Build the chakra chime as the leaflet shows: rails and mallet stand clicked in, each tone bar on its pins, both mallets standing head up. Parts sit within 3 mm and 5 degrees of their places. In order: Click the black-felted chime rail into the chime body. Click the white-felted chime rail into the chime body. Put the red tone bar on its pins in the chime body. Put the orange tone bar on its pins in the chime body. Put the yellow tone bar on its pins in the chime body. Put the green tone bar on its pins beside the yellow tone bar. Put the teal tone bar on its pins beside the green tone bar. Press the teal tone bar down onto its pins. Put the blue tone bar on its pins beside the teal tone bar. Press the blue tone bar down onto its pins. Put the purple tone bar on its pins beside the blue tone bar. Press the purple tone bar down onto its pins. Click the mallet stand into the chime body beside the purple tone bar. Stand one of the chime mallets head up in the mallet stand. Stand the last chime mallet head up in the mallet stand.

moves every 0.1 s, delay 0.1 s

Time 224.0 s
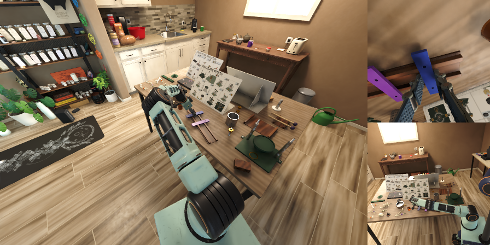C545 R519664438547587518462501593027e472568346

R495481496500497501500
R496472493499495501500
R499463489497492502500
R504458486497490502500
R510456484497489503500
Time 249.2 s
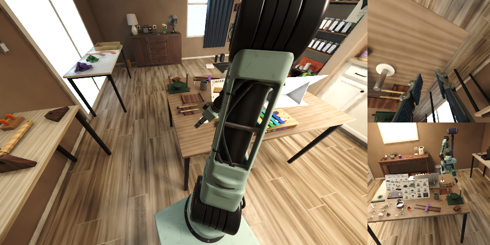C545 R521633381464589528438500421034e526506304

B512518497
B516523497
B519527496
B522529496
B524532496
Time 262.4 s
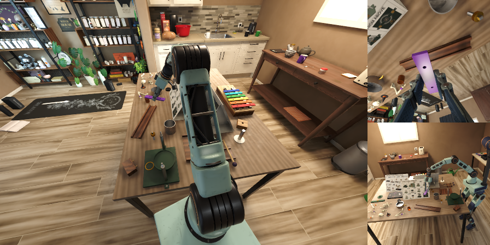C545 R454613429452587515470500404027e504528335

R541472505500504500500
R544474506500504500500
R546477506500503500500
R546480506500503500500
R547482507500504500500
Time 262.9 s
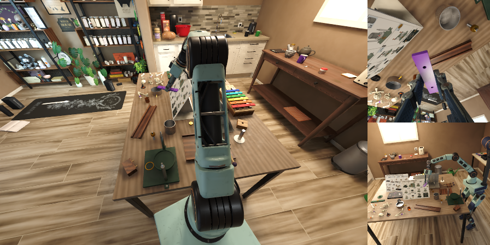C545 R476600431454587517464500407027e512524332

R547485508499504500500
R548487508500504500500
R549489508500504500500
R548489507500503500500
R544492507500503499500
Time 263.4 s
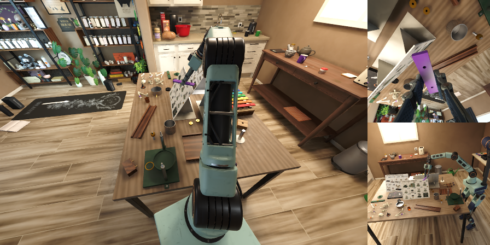C545 R505590436455587521457499410027e524527335

R537495507500503500500
R526495505500502500500
R517497503
R507499501500501500500
R502500500
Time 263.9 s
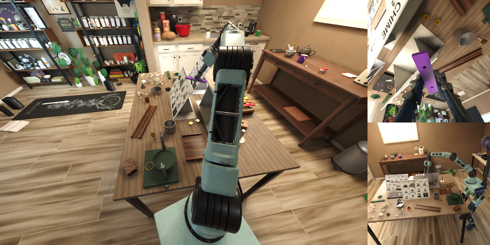C545 R520588438456587522454499411027e530531337

R500499500
hold
hold
B498498502
B495496505
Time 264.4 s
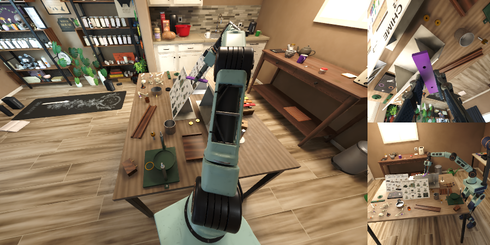C545 R520588438456587522453499411027e530531337

B491494508
B488492511
B484489515
B481486518
B478484521
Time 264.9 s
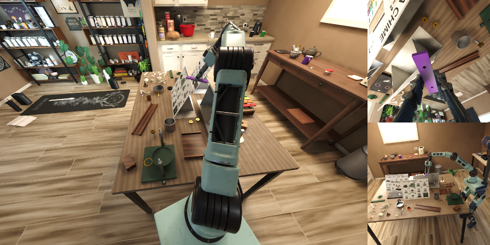C545 R520588438456587522453499411027e530531338

B475481525
B472479528
B469477530
B466475532
B463473535
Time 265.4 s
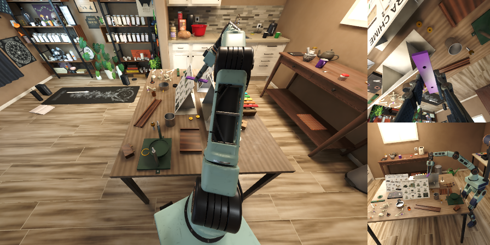C545 R520588438456587522453499411027e529531338

B461471538
B459469541
B457467543
B455465544
B453464546
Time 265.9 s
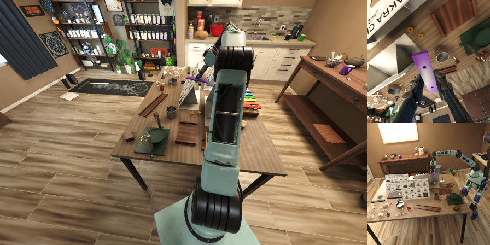C545 R520588438456587522453499411027e530531337

B451463547
B450462549
B448460551
B447459552
B447459552
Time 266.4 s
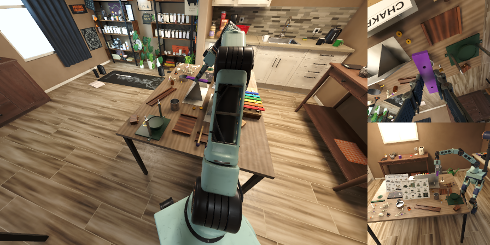C545 R520588438456587522453499411027e528531339

B446458553
B446458553
B445457554
B446458554
B446458554
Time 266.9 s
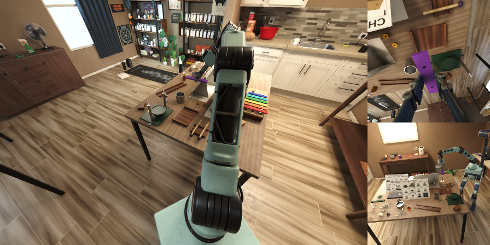C545 R520588438456587522453499411027e530531337

B446458553
B447459552
B447459552
B448460551
B450462550
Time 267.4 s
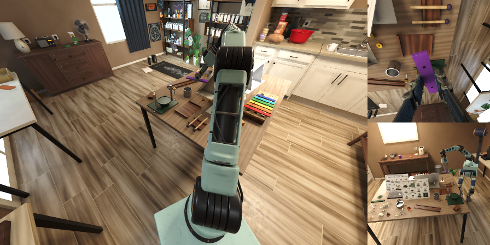C545 R520588438456587522453499411027e530531337

B451463548
B452463547
B455465544
B457467543
B459469540
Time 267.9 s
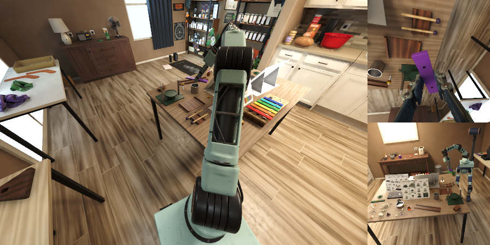C545 R520588438456587522453499412027e530531337

B460470539
B463472536
B466475533
B468477530
B471479528
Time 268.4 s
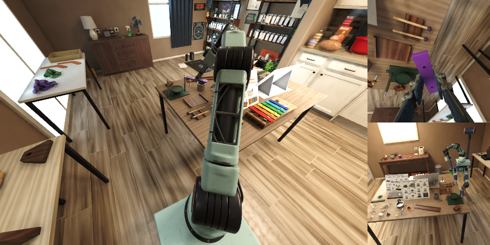C545 R520588438456587522453499411027e530531337

B475481525
B478484522
B481486518
B484489515
B487491512
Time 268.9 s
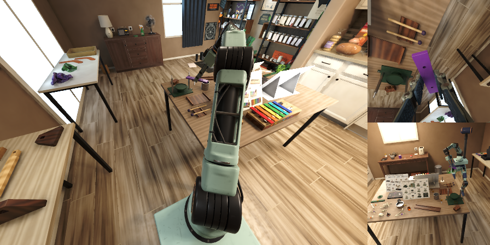C545 R520588438456587522453499411027e530531338

B491494509
B494496505
hold
B499497498
B498493494
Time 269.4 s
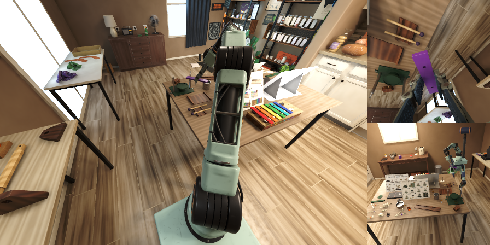C545 R520588438456587522453499411027e530531337

B496487490
B495482486
B493478482
B492474479
B491471476
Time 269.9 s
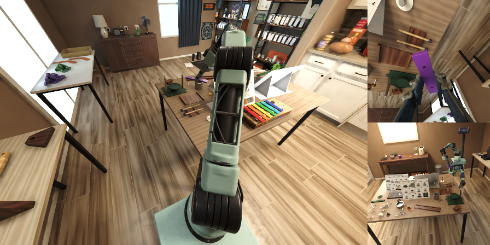C545 R520588438456587522453499411027e528531337

B490468474
B489466472
B488465471
B488465470
B489465470
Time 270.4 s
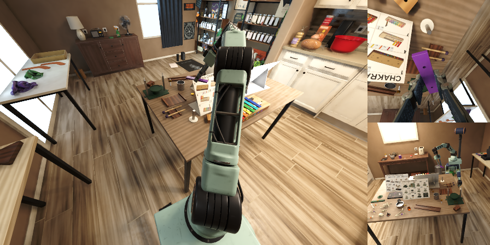C545 R520588438456587522454499411027e530531337

B489466471
B490467473
B491469475
B491472477
B492477480
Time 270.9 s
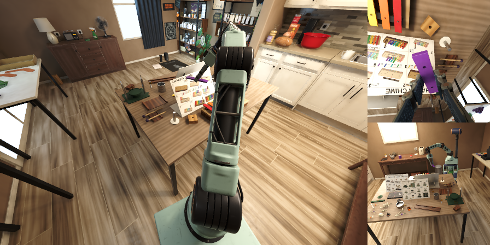C545 R520588438456587522454499411027e528531337

B494481484
R499500500501500499500 B496485488
B497489492
B498495495
B502497496
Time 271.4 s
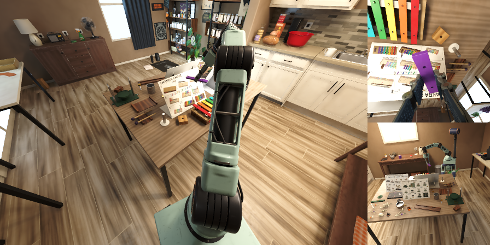C545 R520588438456587523454500411027e529530337

B508492490
B516484480
B522477471
B527472464
B530468460
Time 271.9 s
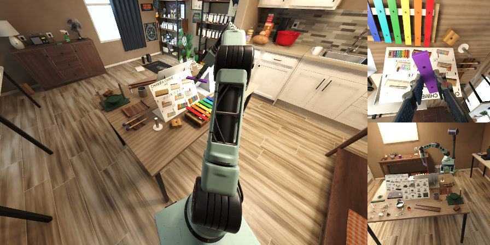C545 R520588438457587523454500411027e530530337

B532467458
B530468460
B526472465
B521478472
B515485480
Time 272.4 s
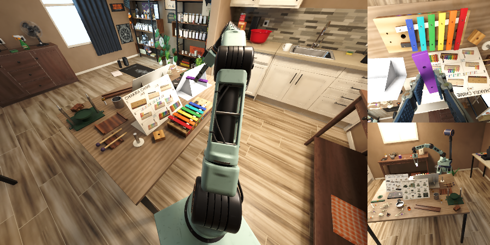C545 R520588438456587522454500411027e528531335

B508492489
hold
hold
hold
hold
